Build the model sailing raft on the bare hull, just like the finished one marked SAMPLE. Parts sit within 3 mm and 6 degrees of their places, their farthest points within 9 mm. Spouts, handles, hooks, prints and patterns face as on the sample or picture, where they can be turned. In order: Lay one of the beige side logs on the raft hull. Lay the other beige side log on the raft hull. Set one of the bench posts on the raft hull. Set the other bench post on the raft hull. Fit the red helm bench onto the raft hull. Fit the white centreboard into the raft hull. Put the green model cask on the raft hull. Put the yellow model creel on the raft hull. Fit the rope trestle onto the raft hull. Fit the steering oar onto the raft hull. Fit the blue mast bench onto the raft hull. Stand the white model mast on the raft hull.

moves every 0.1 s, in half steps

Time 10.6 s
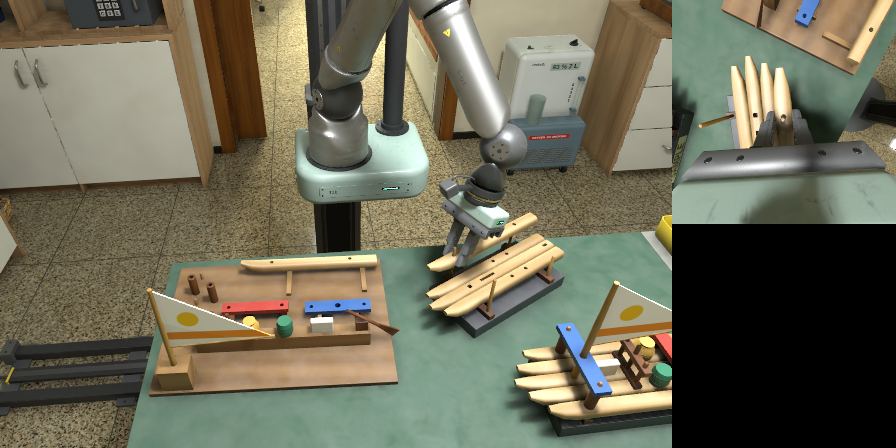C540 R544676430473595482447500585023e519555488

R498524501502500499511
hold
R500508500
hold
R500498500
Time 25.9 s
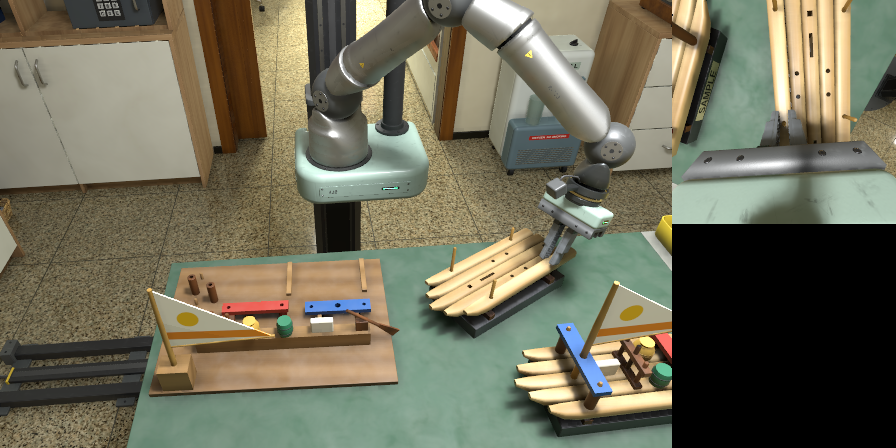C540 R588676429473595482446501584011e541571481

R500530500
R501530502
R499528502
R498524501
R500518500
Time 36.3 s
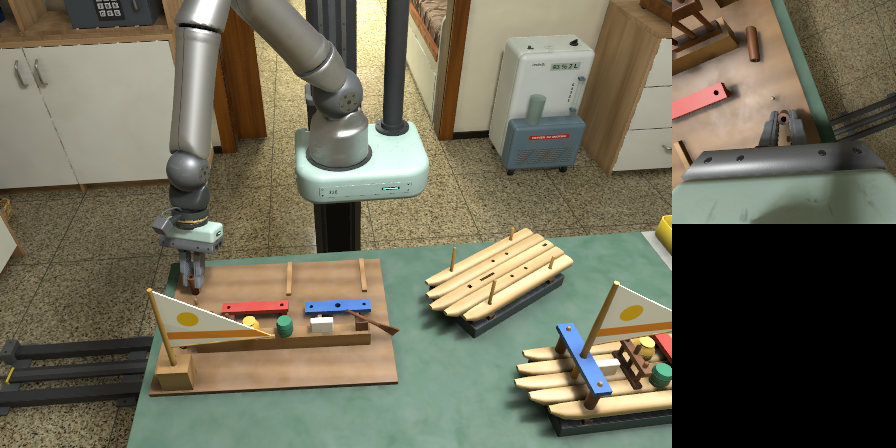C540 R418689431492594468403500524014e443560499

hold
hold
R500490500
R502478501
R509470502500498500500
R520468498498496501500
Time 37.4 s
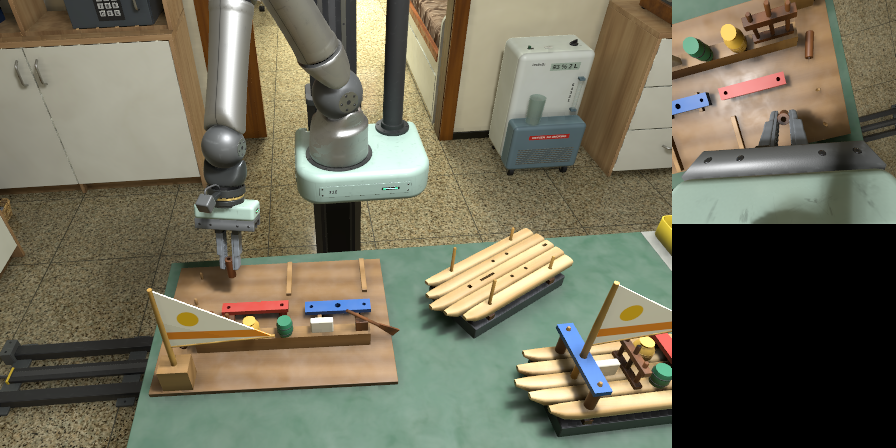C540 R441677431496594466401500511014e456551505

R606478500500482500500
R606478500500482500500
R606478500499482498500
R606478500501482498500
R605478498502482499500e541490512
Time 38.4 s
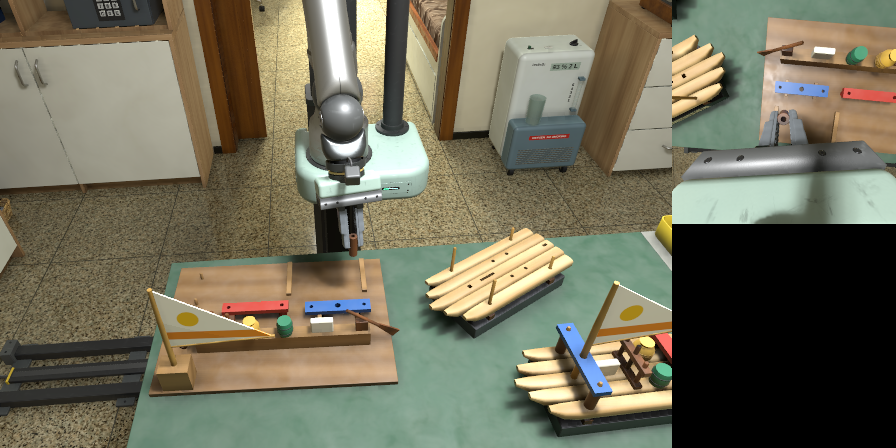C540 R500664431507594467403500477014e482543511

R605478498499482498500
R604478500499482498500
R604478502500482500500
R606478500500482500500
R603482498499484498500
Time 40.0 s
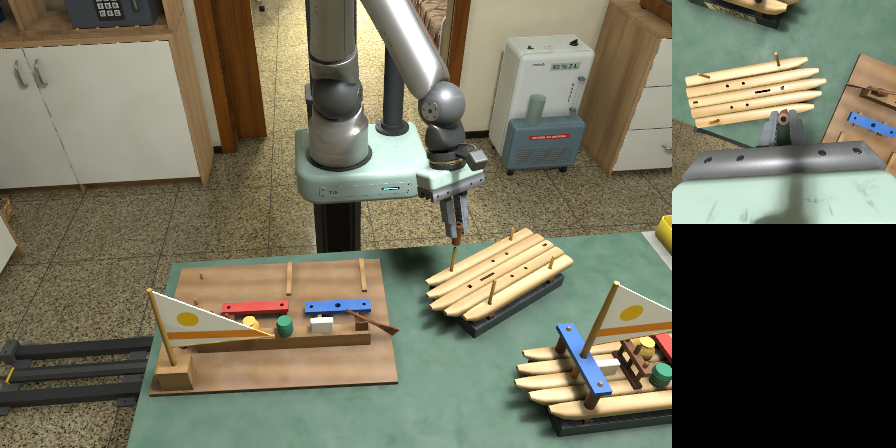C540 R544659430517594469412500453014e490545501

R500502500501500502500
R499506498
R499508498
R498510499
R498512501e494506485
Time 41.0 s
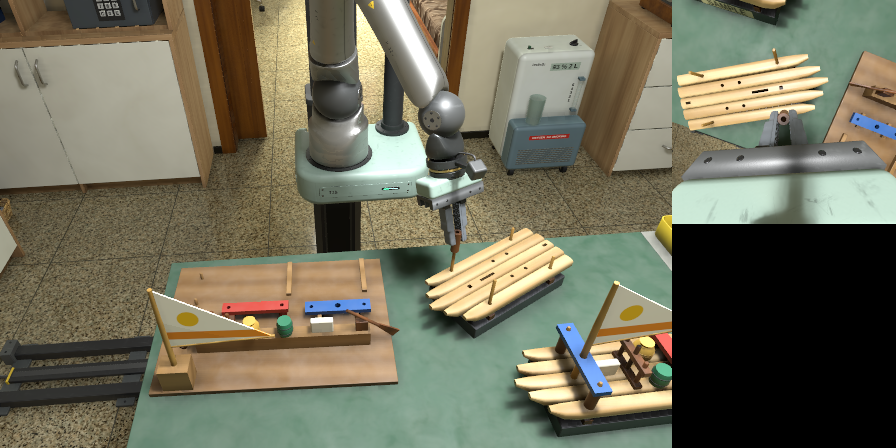C540 R544663430516594470412500453014e490547497

R499512502
hold
hold
hold
R499514502
R499524502
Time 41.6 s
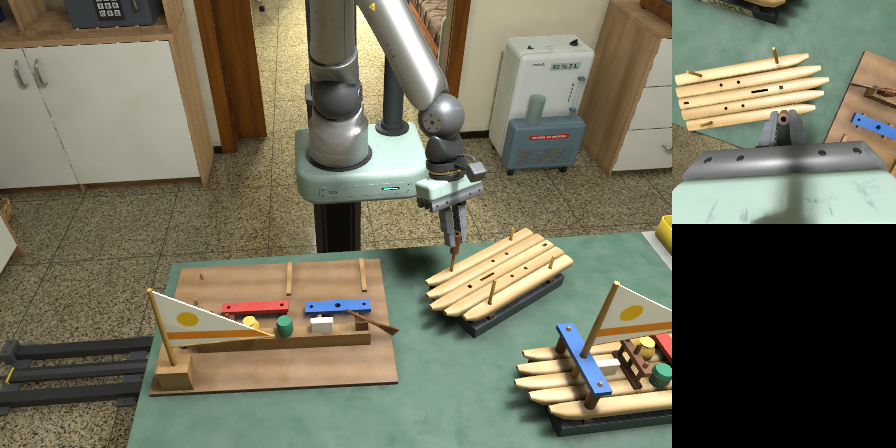C540 R544665430516594469412500453014e490547496

R499534502
R499538502
R499540502
R499538502
R499532502
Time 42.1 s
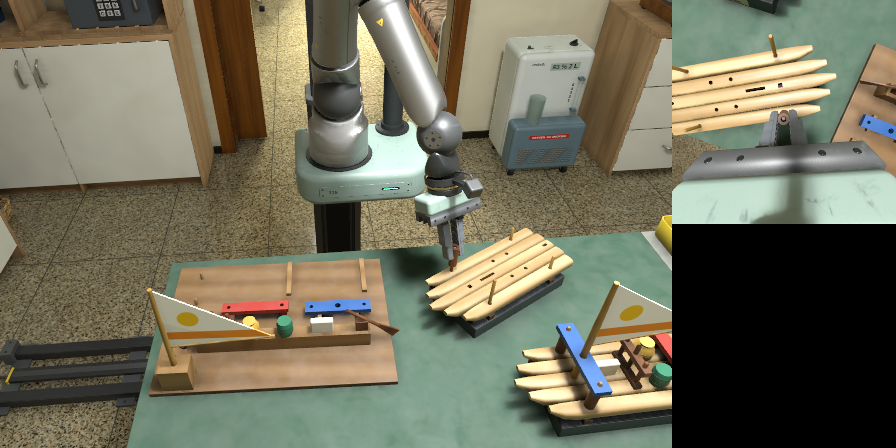C540 R544673430516594469412500453014e494549491

R499528502
R499524502
R499520502
R499514502
hold
hold
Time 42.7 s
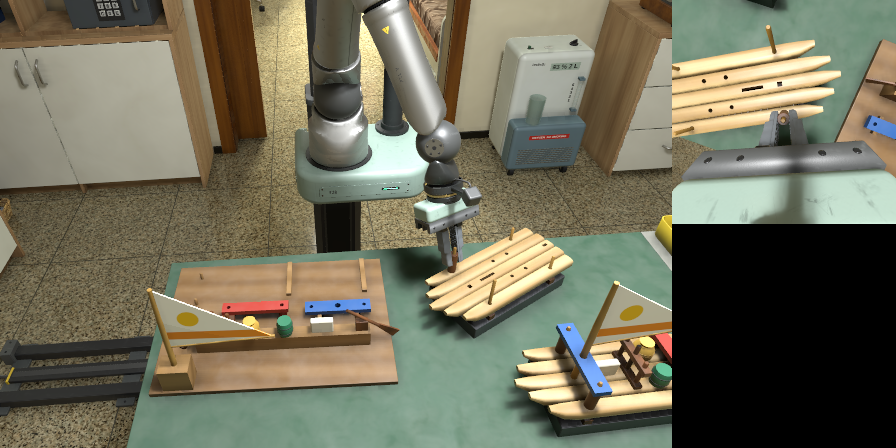C540 R544676430516594469412500453014e496550489

R499508502
R499502502502500501512
R499500502
hold
hold
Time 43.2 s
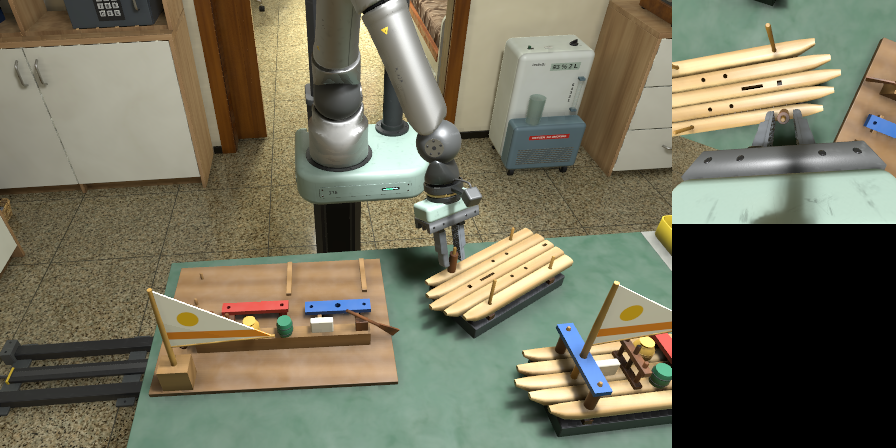C540 R544676430516594470412500453026e495550489

R500498500
R500488500
R500474500
R499454498
R498440499
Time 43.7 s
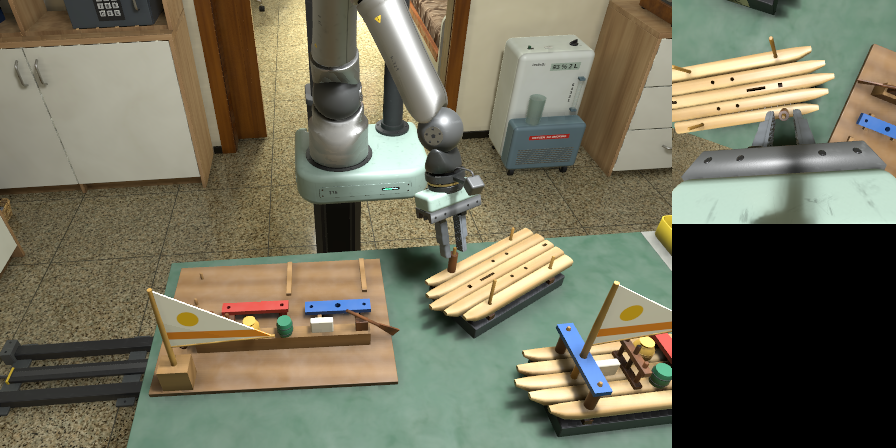C540 R544669430516594470412500453026e492549492

R487446497500502500500
R471460493498504499512
R444476484495510497500
R416492482495514497500
R400508478495516497500
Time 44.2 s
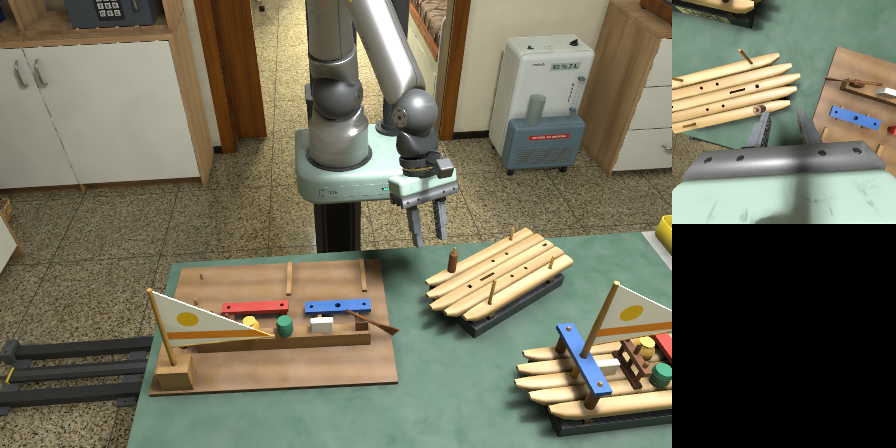C540 R529661427514593466408500461038e487545503

R396516477495516497500
R394520476493518498500e468502498
R394524476494518500500
R394524478494518500500
R394522478493518498500
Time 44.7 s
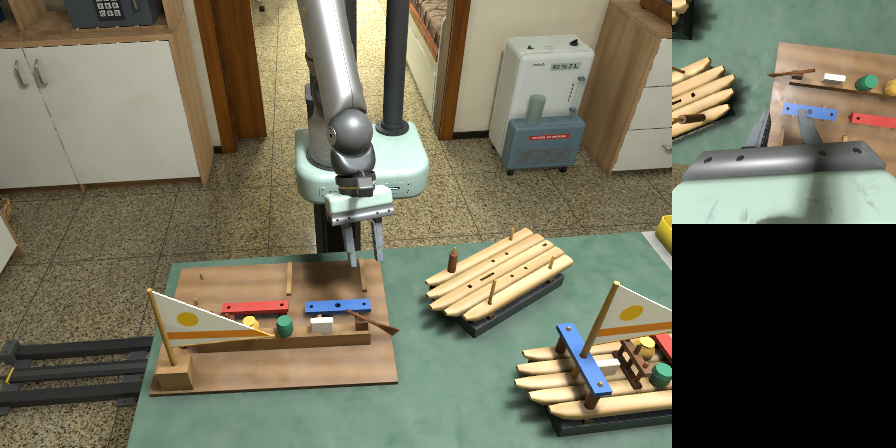C540 R502667421510591459403500475038e479546503

R394522478493516498500
R394522476492516500500
R394522478492518500500
R395522479494518500500
R392522478494518500500
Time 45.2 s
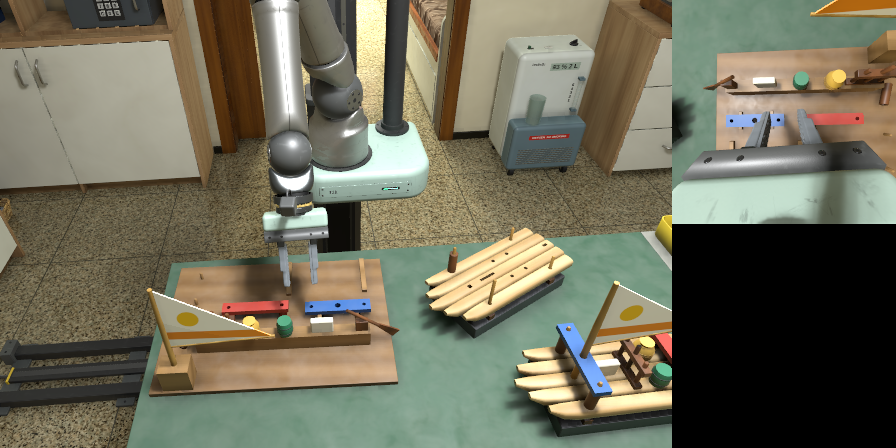C540 R470674415504587452400500493038e468549498

R394520476492518500500
R394520478492518502500
R394522478494516502500
R394522478494516500500
R392522478492518500500
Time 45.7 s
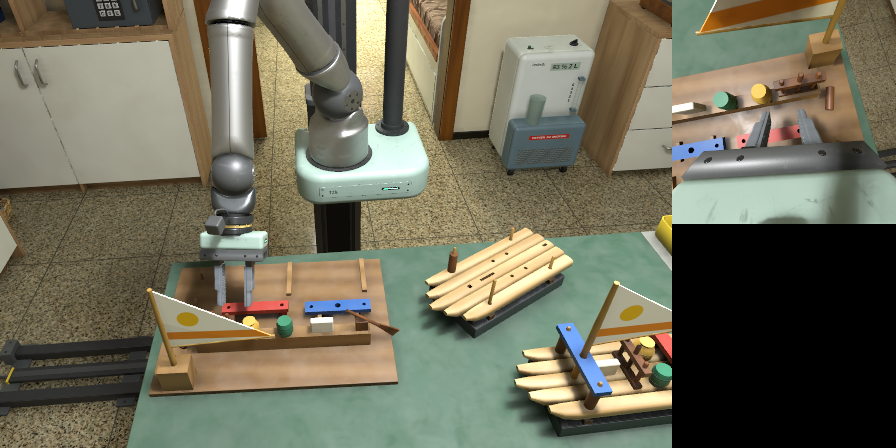C540 R443679409496584447400500507038e454557493

R401520480492518502500
R412518481494516502500
R430514486496512501500
R452510491496508501500
R476508496
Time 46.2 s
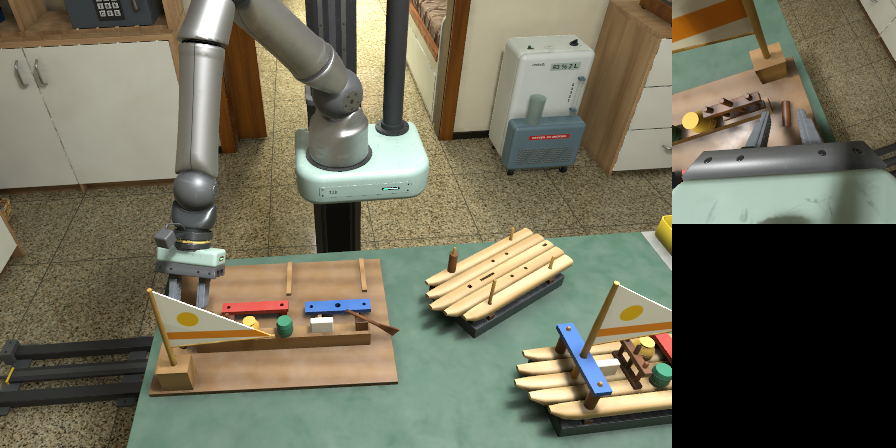C540 R421684405488581443402500520038e444563490

R491508498
R499506498
hold
hold
hold
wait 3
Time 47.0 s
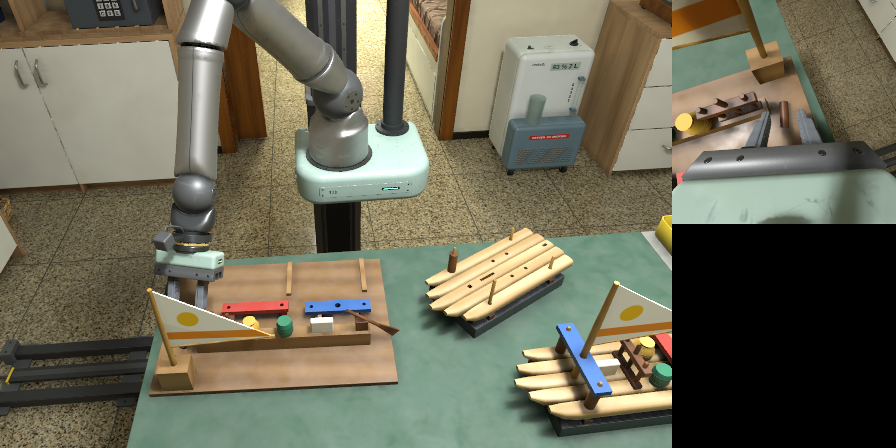C540 R421685404488581443402500520038e443564489

R500508500500502500500
R500516500
R501526502500502500500
R501532502
R502528499
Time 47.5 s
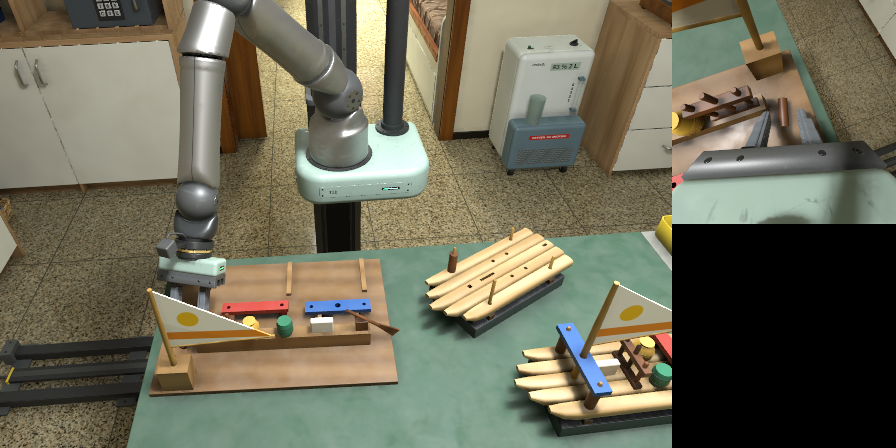C540 R421690405487581443402500522038e444567484

R500518500
R500508500
hold
hold
R500500500500500500469
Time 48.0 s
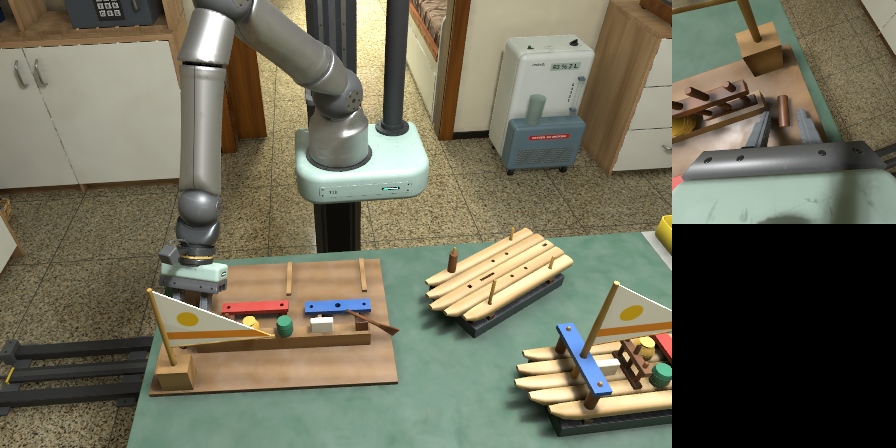C540 R421693404487581443402500522038e444568483

hold
hold
hold
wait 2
R500490500
R500474500
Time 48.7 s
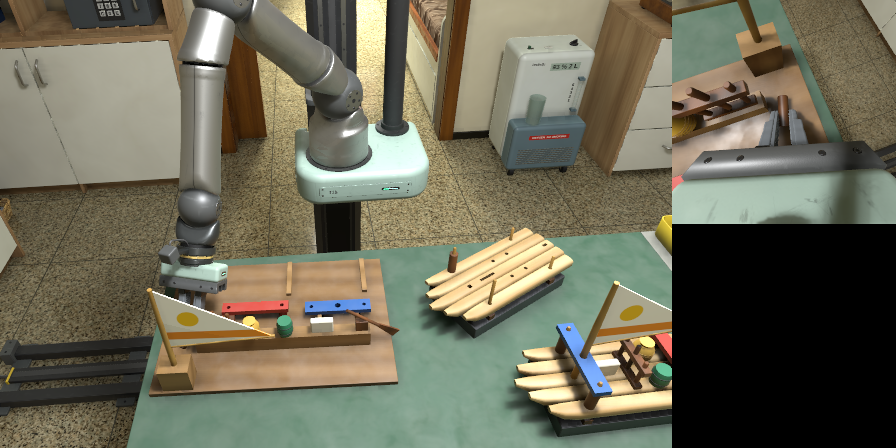C540 R421692404487581443402500522014e444567483

R501456502
R502442499
R504436501502502499500
R511436501504504499500
R519438501506506498500
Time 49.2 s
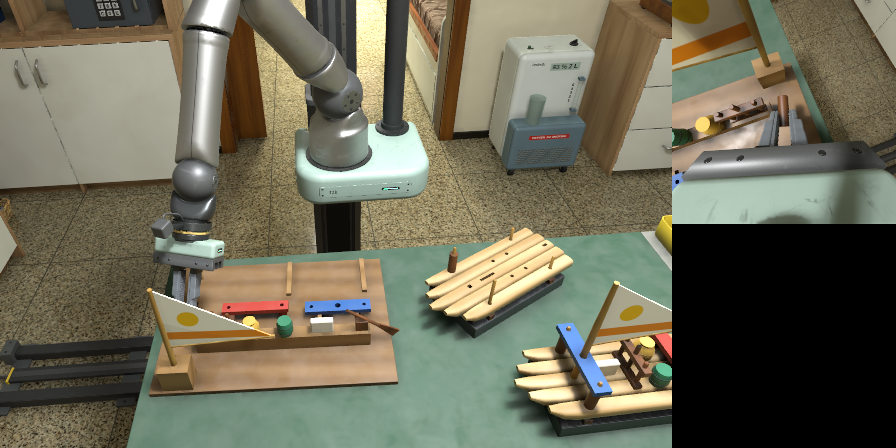C540 R422677405487582444403500523014e447560493

R525440501508508498500
R534442503512510497500e536472525
R544444502515512496500e541474520
R557444505521516492500
R576446506525520491500
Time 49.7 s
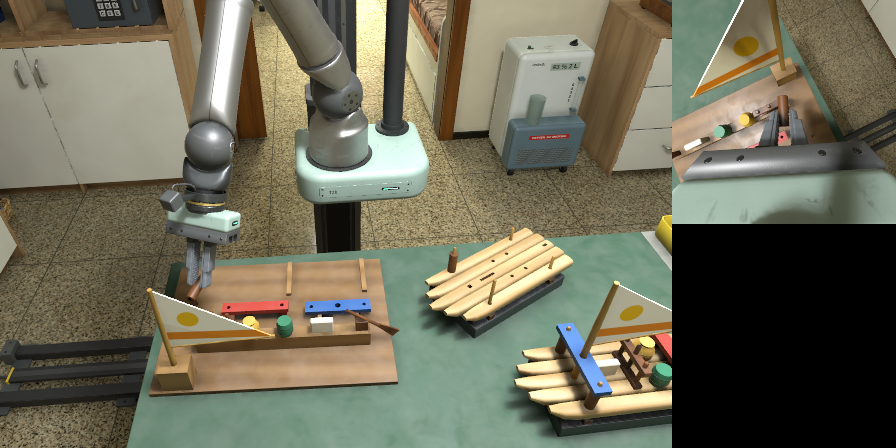C540 R433660406485589457406500534014e459552499

R583452506526522489500
R585462506527524486500
R583470508527524486500
R585476507525524485500
R587482507524524483500
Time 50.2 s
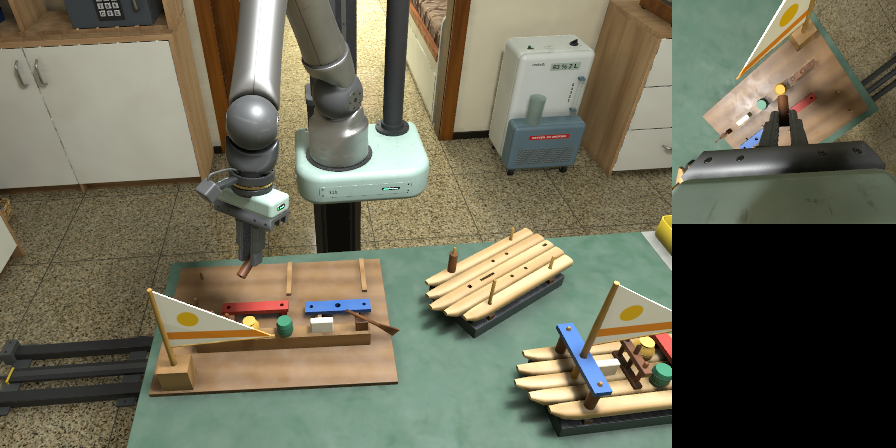C540 R457650407489598483416500554014e469549497

R587486507524524483500
R587488507524522483500
R589492506524522481500
R588496504521524478500e495518466
R588498504521524478500e493518469
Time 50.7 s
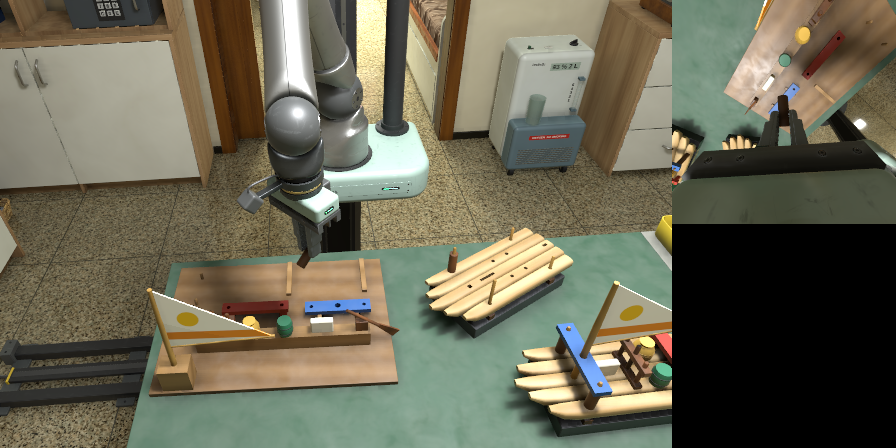C540 R481647409506600506431500572014e471553488

R588500503519524478500e497516468
R592504501518524476500
R590506504516524475500
R590508502516524475500
R590510502515524473500
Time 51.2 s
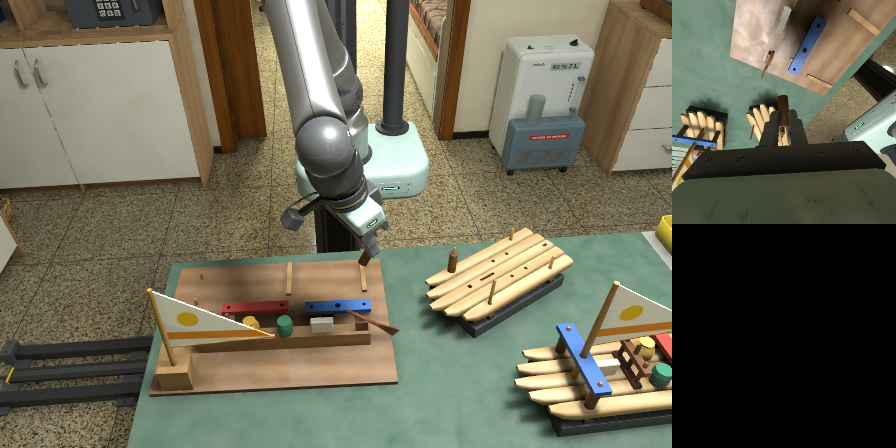C540 R506648410531593519449500586014e471557480

R591510500513522473500
R590512502511524474500
R591514500511524472500e488520478
R589516498508524471500
R589518498508524471500
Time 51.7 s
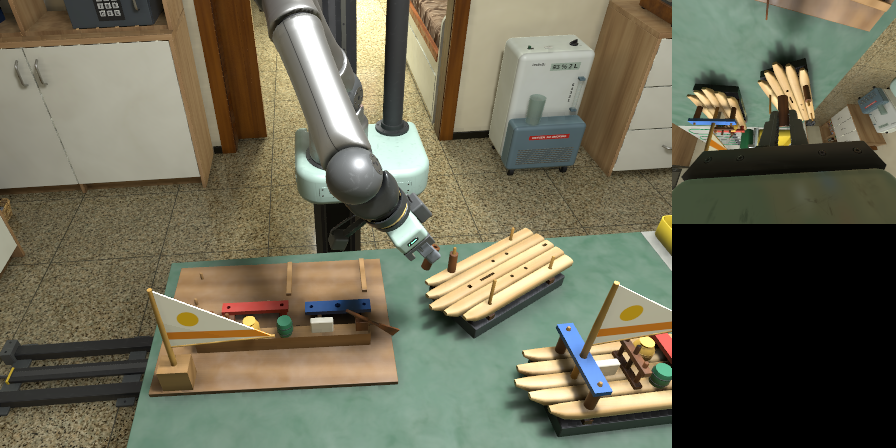C540 R531652410558580519470500595014e469562473

R591518498507524471500
R586520497505524472500
R576520498503522474500
R565516496502518479500
R545512498502512485500
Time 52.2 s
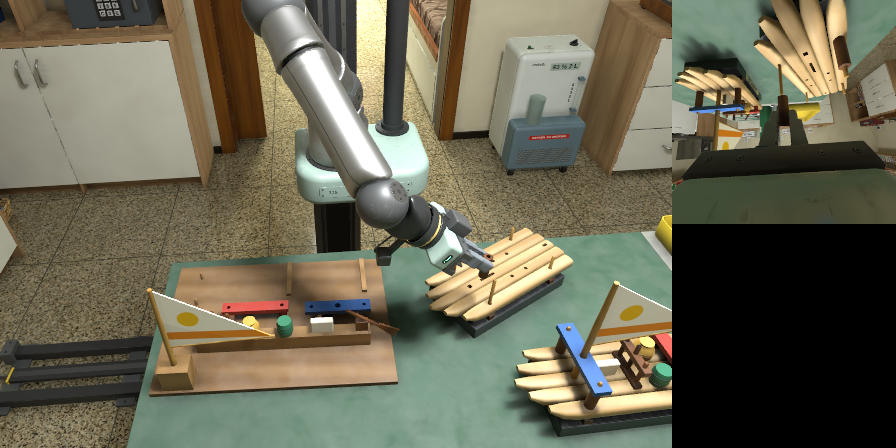C540 R554656409578562508490500599014e467569466

R527508499499508490500
R512504499e488512493
R502502499
hold
hold
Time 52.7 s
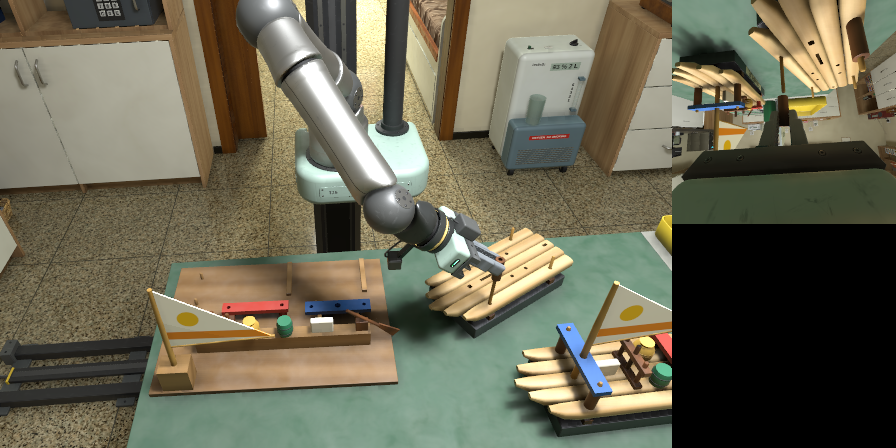C540 R557658409581558505493500600014e464572464

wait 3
R501502502
R501506504
R501510504502500499500
R501510502
R500510500
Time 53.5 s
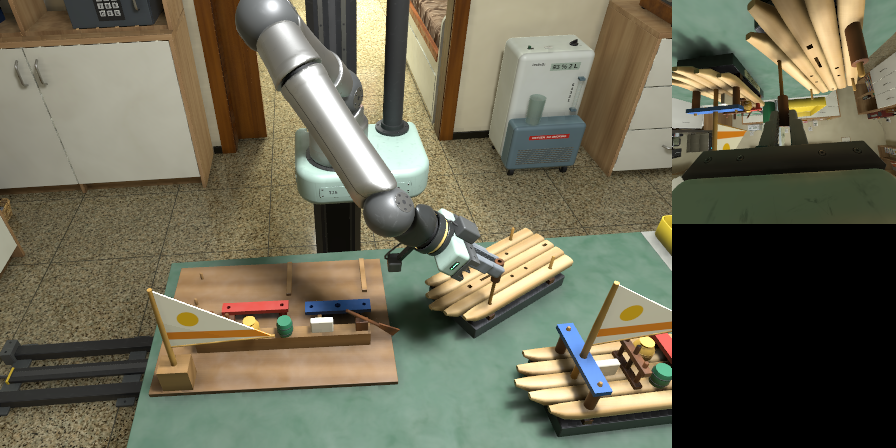C540 R557659409581558506493499600014e464573464

R500512500
R500514500
R500512500
R502512501
hold
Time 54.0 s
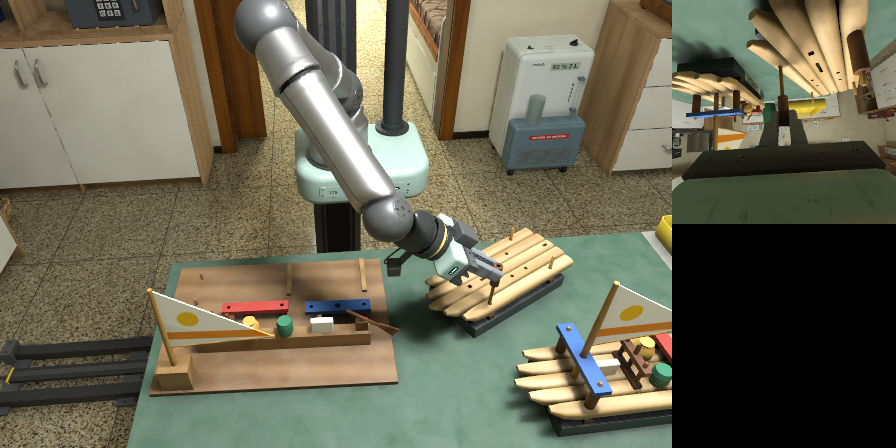C540 R557662409581558506493500600014e464574462

hold
hold
R501514502
R501524502
R502532501
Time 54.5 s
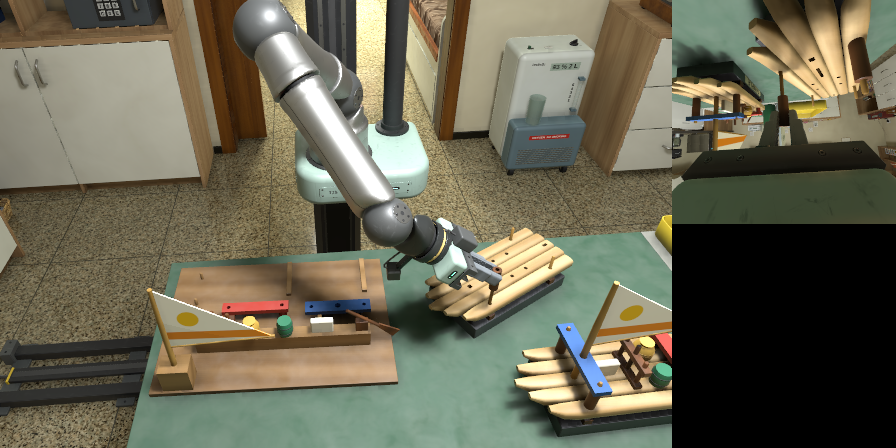C540 R557665409581558505493500600014e463576461

R502536501
R501538502
R501538502
R502534501
R502528501
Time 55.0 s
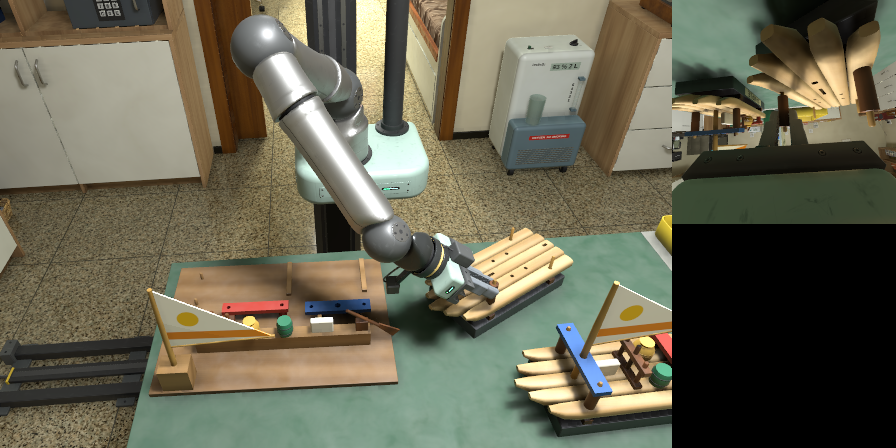C540 R557673409581558505494500600014e462581457

R501522502
R501518502
R501516502
hold
hold
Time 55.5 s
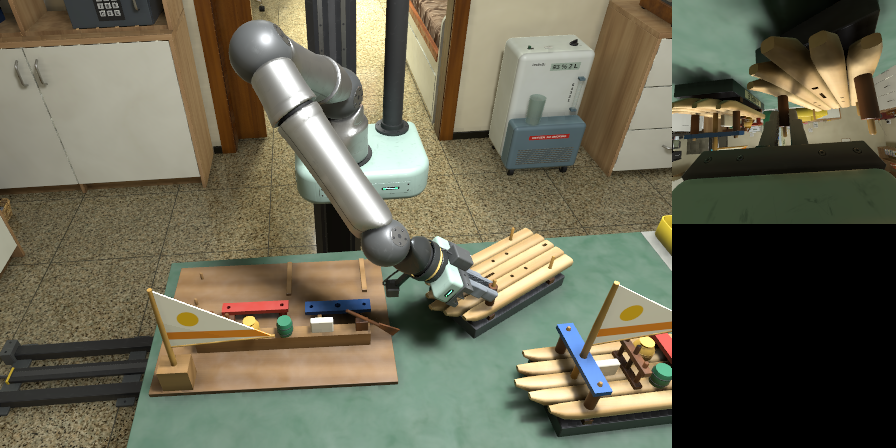C540 R557674409582557506493500600014e461583456

R502508499
R502502499499500504512
R502500499
hold
hold
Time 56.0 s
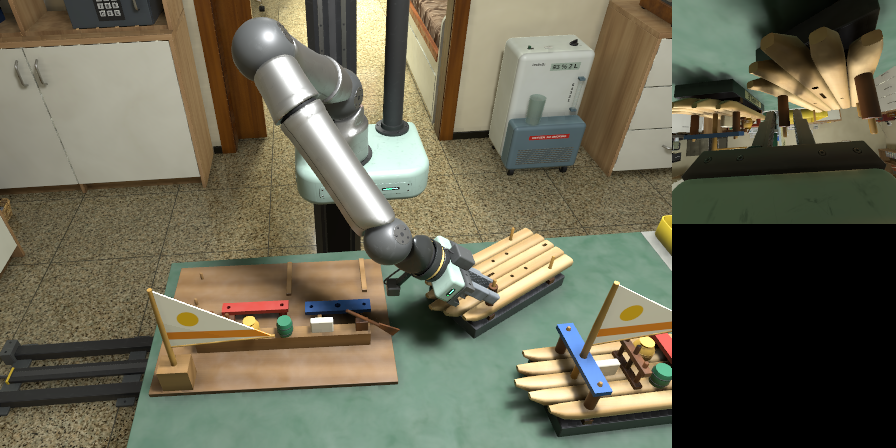C540 R558674409581558505493500600026e462582457

R500498500
R500488500
R500476500
R500460500
R498448501
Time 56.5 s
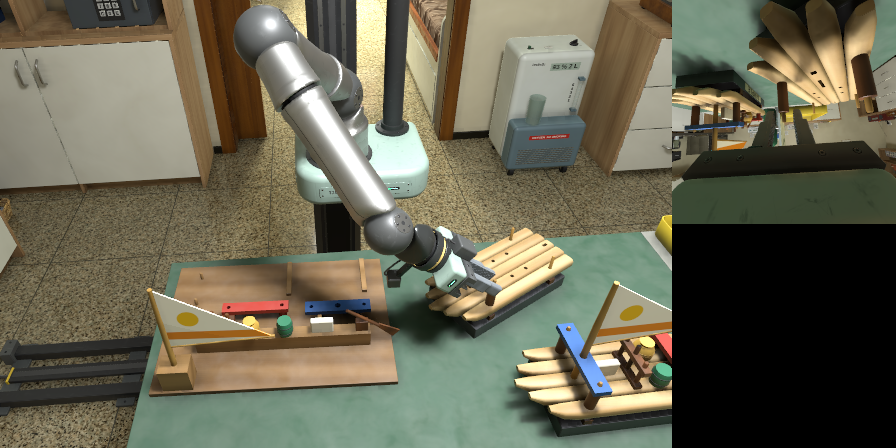C540 R558667409581559505493500600026e463578459

R489456505501500504500
R476474511500500508518e502466531
R452492520499500517500e502460539
R427508529499500525500
R410518533498500532500
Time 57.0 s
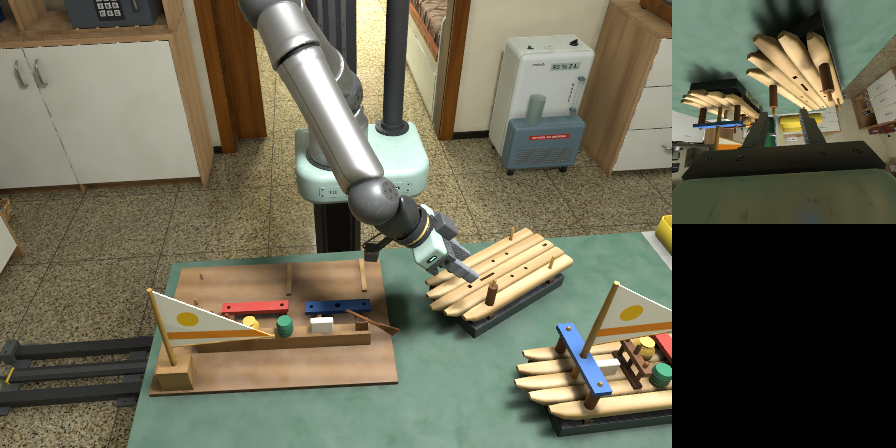C540 R545664414571570505494500600044e465567470

R399524534498500536500
R394526529498500538500
R394526523499502540500
R393526519499500540500
R392526515498500538500
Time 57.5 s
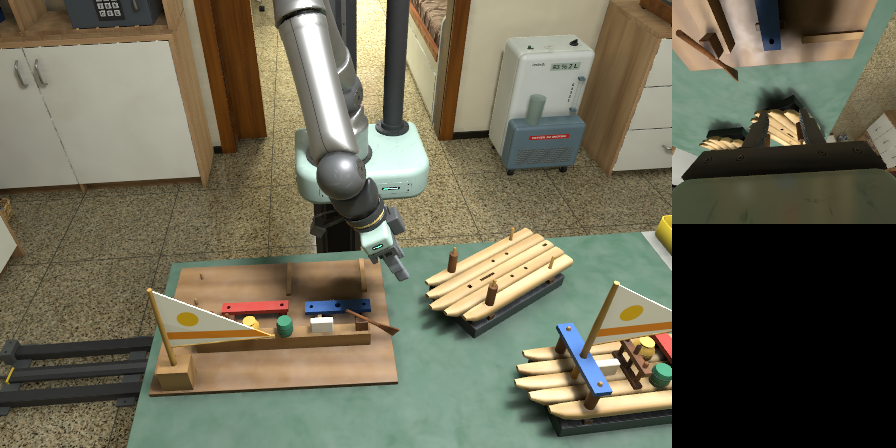C540 R516671422542591503495500600044e473555482

R392526507498500538500e517486518
R391524503497500540500e515492510
R390524499499500540500
R391522497498502538500
R392522491498502538500
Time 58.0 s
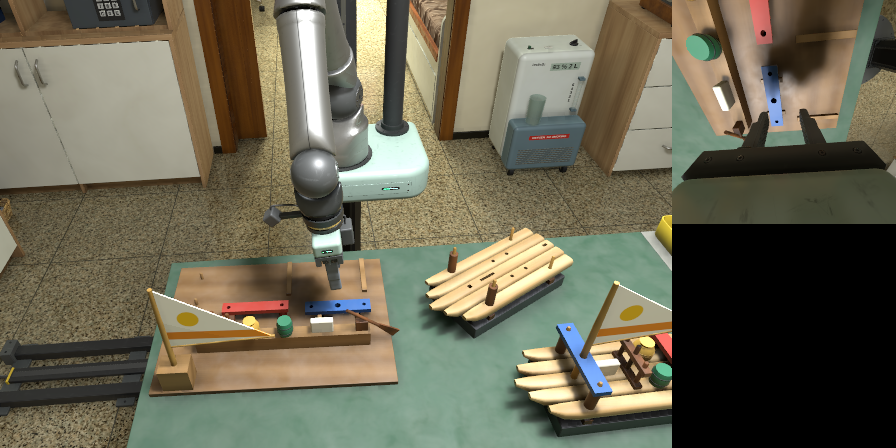C540 R486677422508600501496500600044e477553485

R390522487499500540500
R389522481499500540500
R391520481498500538500
R403516479497500534500
R420514481498500530500
